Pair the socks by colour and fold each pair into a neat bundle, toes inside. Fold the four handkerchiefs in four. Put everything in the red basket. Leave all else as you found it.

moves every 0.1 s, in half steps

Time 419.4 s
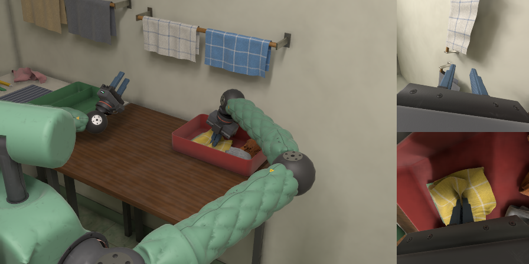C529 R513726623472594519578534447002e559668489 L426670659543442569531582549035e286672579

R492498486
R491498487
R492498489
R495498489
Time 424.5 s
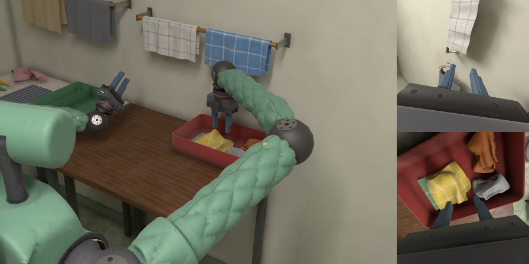C529 R519702611500600500573500432049e555644488 L426670659543442569531582549035e286672579

R506504498500532500500
R506504498500532500500
R503506498500534500500
R503506498500534500500
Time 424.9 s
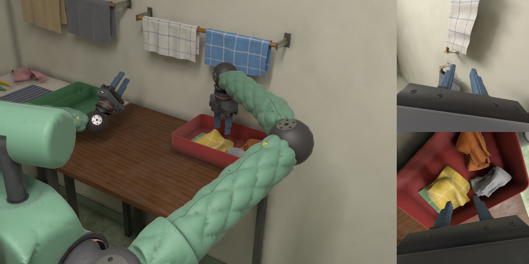C529 R520704611500600500555500417049e555644488 L426670659543442569531582549035e286672579

R503508498500534500500e488504514
R506508498500532500500
R506506498502532499500
R506510498500532500500
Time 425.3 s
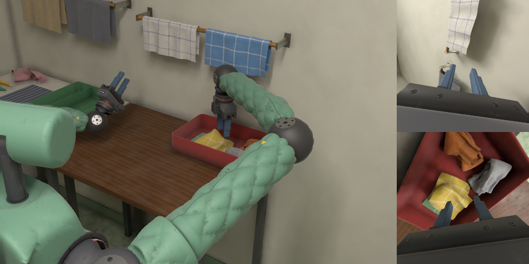C529 R521706611500600500534500406049e554643488 L426670659543442569531582549035e286672579

R506510498500532500500
R509512499500532500500
R509510499500532500500
R509512499500534500500
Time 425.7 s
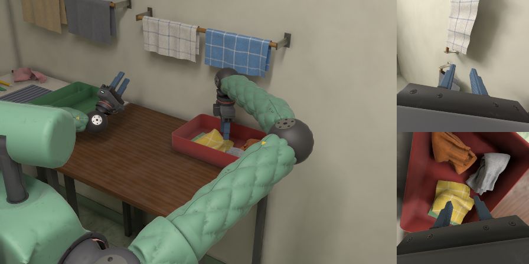C529 R523709611500600499511499401049e555644488 L426670659543442569531582549035e286672579

R508514497502532499500
R508516497502532499500
R508518497500534500500
R506518498500534500500
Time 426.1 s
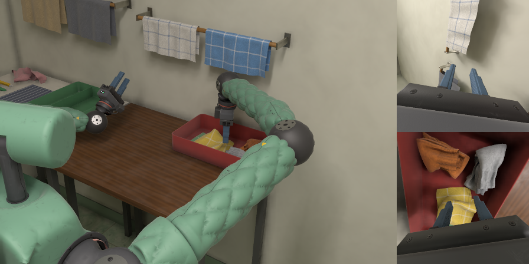C529 R524713611500600500487500401049e555645488 L426670659543442569531582549035e286672579

R506520498500530500500
R503522498500524500500
R502524496501516502500
R500528497e492520516
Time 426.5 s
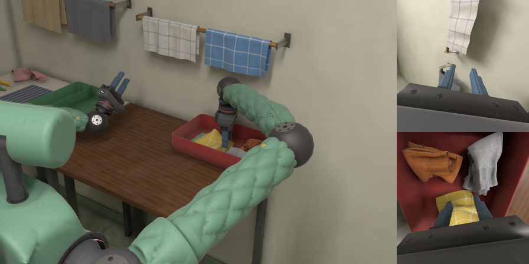C529 R525718612500600500470500405049e555646489 L426670659543442569531582549035e286672579

R502530496500502500500e490522517
R500526497
R500520497
R500508497
